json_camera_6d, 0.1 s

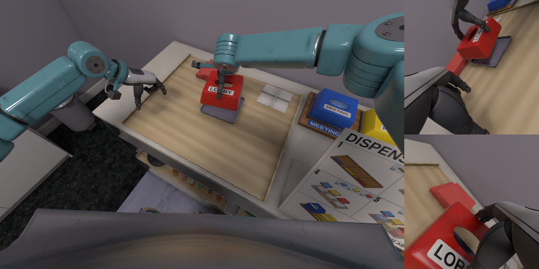R 81 -190 626, 0 51 86, 30 -82 48, 96, tips 15 -21 117, 22 116 119, 4 116 121. L -178 -127 589, 0 51 86, -76 56 -33, 66, tips 15 10 124, 15 -99 125, 6 -43 74. Base. Camera 565, 0 -51 -86
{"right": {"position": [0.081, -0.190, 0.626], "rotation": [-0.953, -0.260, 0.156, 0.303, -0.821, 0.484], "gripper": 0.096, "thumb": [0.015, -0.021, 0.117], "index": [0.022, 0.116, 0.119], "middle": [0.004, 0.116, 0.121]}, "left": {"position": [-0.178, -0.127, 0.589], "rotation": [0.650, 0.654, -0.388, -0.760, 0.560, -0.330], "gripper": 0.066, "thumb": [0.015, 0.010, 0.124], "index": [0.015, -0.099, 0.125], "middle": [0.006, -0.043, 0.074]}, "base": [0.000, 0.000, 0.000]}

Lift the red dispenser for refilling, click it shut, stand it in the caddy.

{"right": {"position": [0.076, -0.226, 0.605], "rotation": [-0.981, -0.168, 0.102, 0.196, -0.846, 0.495], "gripper": 0.096, "thumb": [0.014, -0.018, 0.118], "index": [0.021, 0.109, 0.122], "middle": [0.004, 0.110, 0.122]}, "left": {"position": [-0.189, -0.143, 0.600], "rotation": [0.766, 0.552, -0.329, -0.642, 0.660, -0.389], "gripper": 0.049, "thumb": [0.015, -0.002, 0.124], "index": [0.015, -0.085, 0.125], "middle": [0.006, -0.043, 0.074]}, "base": [0.000, 0.000, 0.000]}
